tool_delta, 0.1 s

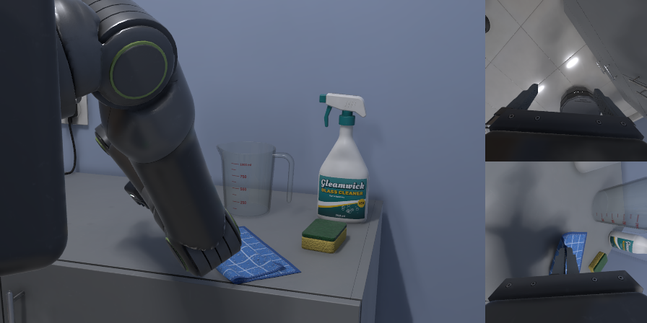R -104 398 1165, 52 78 34, 61 -62 49, 3. L -809 406 929, 0 100 0, 87 0 49, 110. Camera 461, 0 25 97, 100 -1 0

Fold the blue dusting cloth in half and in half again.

R505482499501504502503 L500500500500500500500
